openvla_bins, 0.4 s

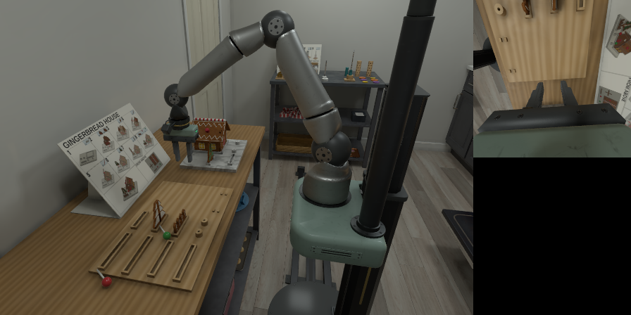R -187 1 1021, 2 88 47, -98 -8 19, 34. Base. Camera 620, -2 -88 -47

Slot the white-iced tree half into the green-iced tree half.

101 170 54 128 129 130 79 128 128 128
